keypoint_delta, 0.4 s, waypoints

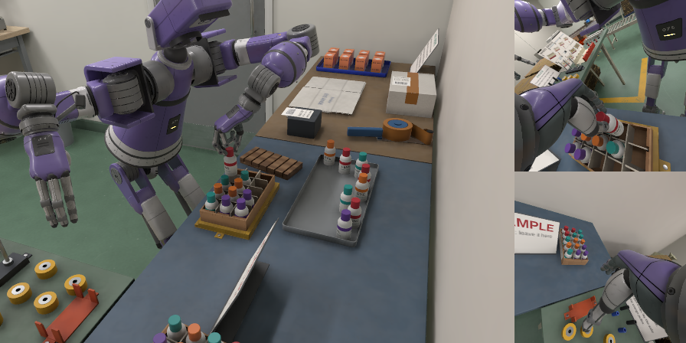R -379 467 647, 0 100 0, 40 0 -92, 96, tips 15 -12 123, 21 106 124, 4 106 125, -13 107 122. L -91 576 1043, 1 100 0, 95 -1 33, 16, tips 15 -31 124, 24 -62 125, 6 -63 125, -10 -42 56. Base. Camera 741, -1 53 85, 100 2 0

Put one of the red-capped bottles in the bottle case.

R500500500 L500509500485501496513500505t501486496i499506498m499507497r500501500 B500500500
